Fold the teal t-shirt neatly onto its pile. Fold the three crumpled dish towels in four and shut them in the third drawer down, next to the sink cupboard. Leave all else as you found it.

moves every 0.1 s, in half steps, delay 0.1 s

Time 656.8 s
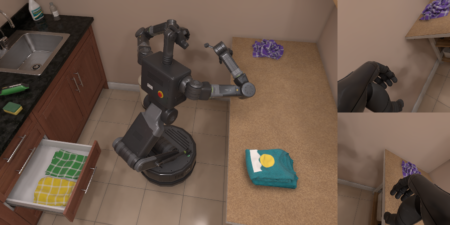C549 R586787611507599512553486584039t515520625i521574625m504574625r487574622l472577609e609786532 L523787673509599511433514427039t515480624i521426625m504426625r487426622l472423610e444781686

B505499483
B503500490
B502501495
B503502490
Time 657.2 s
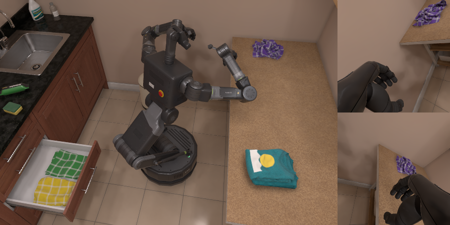C549 R592787606508599512557486581039t515520625i521574625m504574625r487574622l472577609e609786526 L532786671510599510429514431039t515480624i521426625m504426625r487426622l472423610e454781689

B506504479
B510507467
B513509457
B517511446
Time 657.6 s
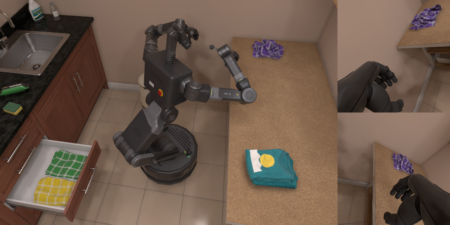C549 R595786603509599511562486577039t515520625i521574625m504574625r487574622l472577609e608787522 L540786671510599510425514435039t515480624i521426625m504426625r487426622l472423610e463781693

B519512438
B521513431
B523514426
B523515424
